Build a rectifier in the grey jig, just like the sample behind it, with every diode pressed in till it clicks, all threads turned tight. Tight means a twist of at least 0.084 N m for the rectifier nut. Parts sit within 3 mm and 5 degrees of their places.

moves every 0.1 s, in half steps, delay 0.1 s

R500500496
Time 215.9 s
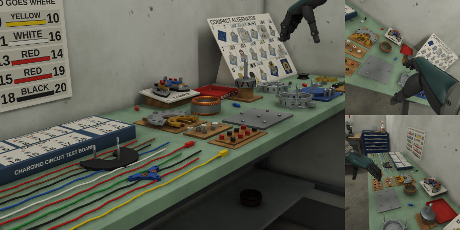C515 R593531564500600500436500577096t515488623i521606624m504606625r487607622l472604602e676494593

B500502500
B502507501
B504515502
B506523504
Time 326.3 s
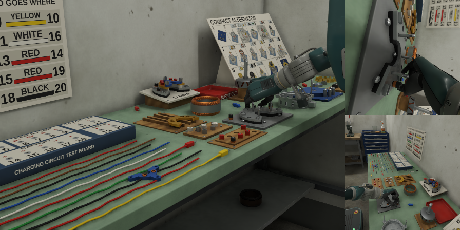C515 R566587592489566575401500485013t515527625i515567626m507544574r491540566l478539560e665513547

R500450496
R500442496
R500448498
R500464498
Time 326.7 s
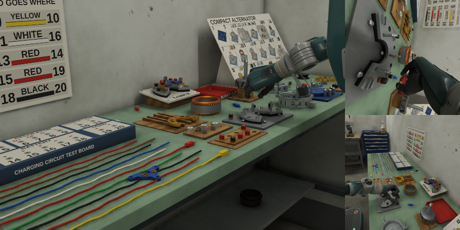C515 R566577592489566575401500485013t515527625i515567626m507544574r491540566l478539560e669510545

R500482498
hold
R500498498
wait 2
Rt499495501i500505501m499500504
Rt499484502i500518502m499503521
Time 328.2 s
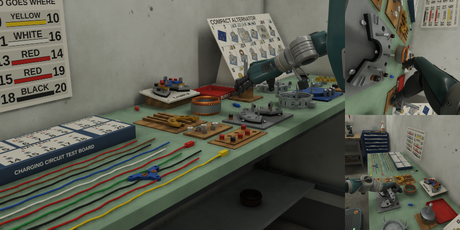C515 R566575592489566574401500485096t515488623i524606624m506606626r491540566l478539560e669510545

R500498500484506499500t500511501i500486501m500489500
R498498500480508499500t500513501i500488500m500489500
R498498500480508501500i500489500m500489500
R500498500478508501500i500489500m500488500
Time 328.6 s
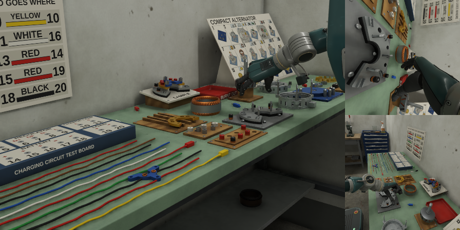C515 R566575592492574567401499489073t515502627i523589626m506591626r491540566l478539560e668509546

R502498502478508501500t499503498i500489500m500488500
R500498500478508501500t499507499i500489500m500488500
R500500500480508499500t500510500i500488500m500487500
R498500500480508499500t500511500i500488500m500488500
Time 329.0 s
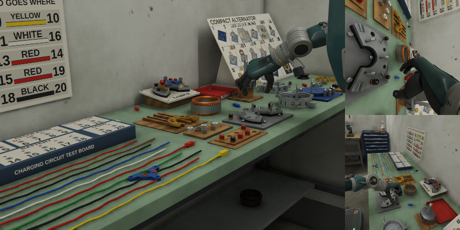C515 R566575593495584554400496496052t515508624i524575626m506575626r491540566l478539560e667509546

R500500502478508499500t500511500i500494500m500494500
R500498502478508501500t500511500i500496500m500496500
R500498500478510501500t500511500
R500500500480510501500t500504499i500496499m500496499
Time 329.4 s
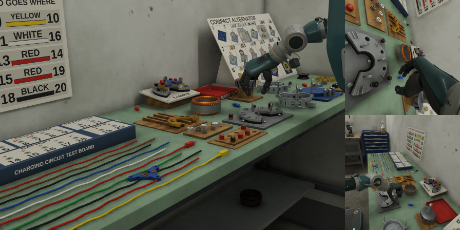C515 R566576593497592540400496502030t515521625i524566626m506566626r491540566l478539560e665508547

R500500500480508499500t502517495i499490497m500491496r500501498l501500498
R500502500478508499500t500503500i500501500m500501500r500500501l501500500
R500500500478508501500t501509498i500498499m500498499r500500499l500500499
R500500502478508501500t499495502i501505501m500505502r499500501l500500501
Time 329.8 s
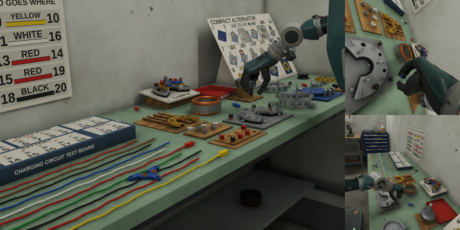C515 R566577593499597525400497509015t516532623i523562624m506562624r491540565l479539559e663509549

R500500502480508499500
R500502500480508499500r500500501
R500502500480510501500
R502504502482508501500
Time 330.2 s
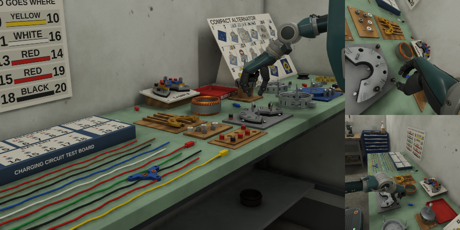C515 R566577593500599511401499515021t515529624i524564625m506565625r490540566l479539560e661509550

R502510502484506499500
R500518500
R500524498498502500500
R502516498e496496502
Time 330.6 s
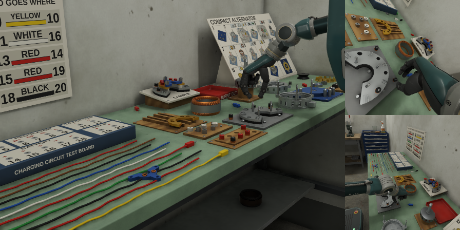C515 R566580594500600500402500519021t515528624i524565625m506565625r490540566l479539560e658510551

R502504498500500500500e498496500
Re496498502
hold
hold
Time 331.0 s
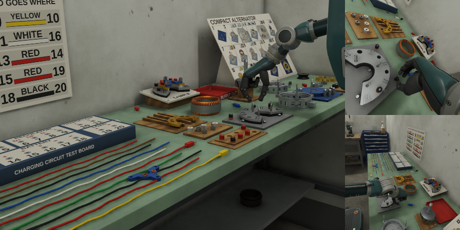C515 R567582594500600500402500519021t515528624i524565625m506565625r490540566l479539560e658509551

R496510494
R491522490
R494526492
R498522496
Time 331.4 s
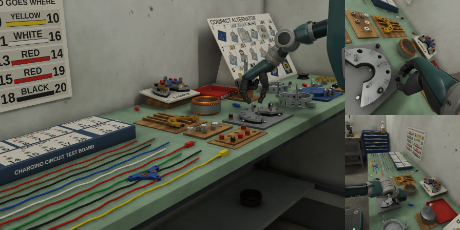C515 R566584593500600500402500519021t515528624i524565625m506565625r490540566l479539560e657510551

R502512496
hold
hold
R500498498t500503500i500499500m500497500
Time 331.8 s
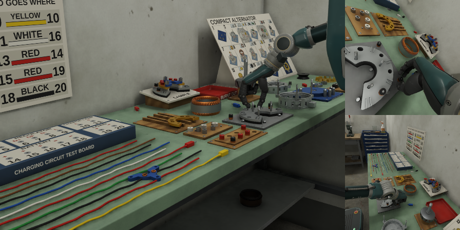C515 R566588593500600500402500519021t515528624i524565625m506565625r490540566l479539560e656511552

Rt500505500i500497500m500495500
Rm500495500
R500498496t500504500i500496500m500495499
Rt500504500i500496500m500495499
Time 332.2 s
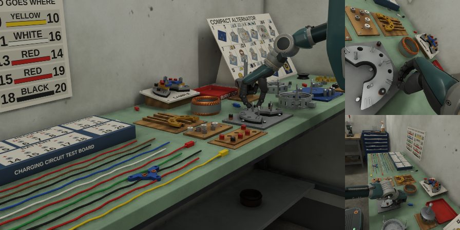C515 R566588593500600500402500519013t515533624i524562625m506560625r490540566l479539560e656511552

Rm500495500
Rt500499500i500496500m500501500
Ri500496501m500501500
hold
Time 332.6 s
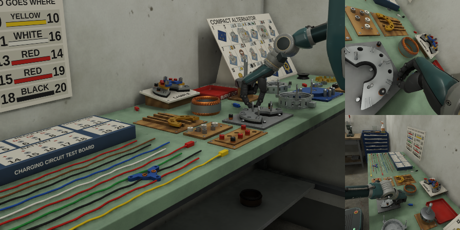C515 R566587593500600500402500519009t515534625i524557625m506558625r490540566l479539560e656511552

Ri500495500
Rt500503500i499498499m500499500
Rt500507498i499497498m500497498r500500499l500500498
Rm500497499r500500497
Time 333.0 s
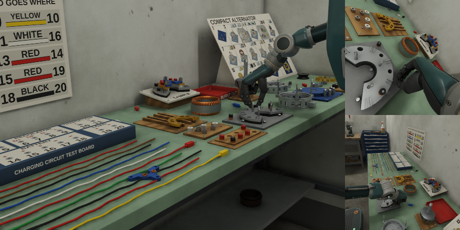C515 R566588593500600500402500519008t515533625i524554626m506558625r490540566l479539560e656511552

Rl501500497
Ri499497499m500497499r500500497
Rt501506498m500496498r500500497l501501498
Rr500500497l500500498
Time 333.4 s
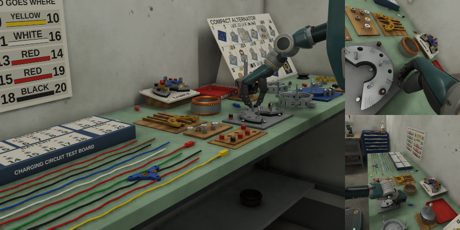C515 R566588593500600500402500519006t515535624i524554625m506558625r490540562l479539557e656511552

R500496496r500500497l500500498
R500484496r500500497l500500498
R500466498
R500446496r499501498l500501498
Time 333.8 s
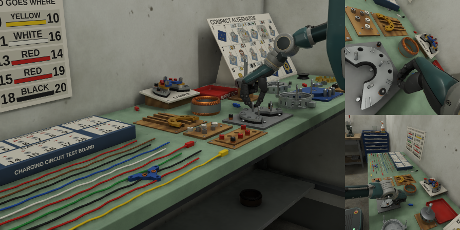C515 R566587593500600500402500519006t515535624i523554625m506558625r491540559l479540554e656511552

R497434488
R492442462
R489464438500502500500r500502499l500501499
R491504444
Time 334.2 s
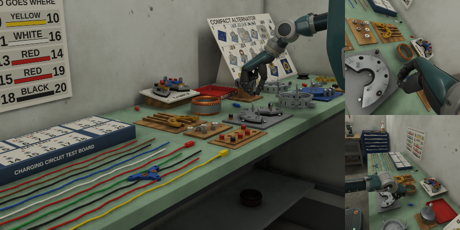C515 R565574589500600500402500520006t515535624i523554625m506558625r490541557l478541552e661508550

R494538464t500508498m499496498l500501499
R497546484r500501499
R500534494
R502518496t500506498
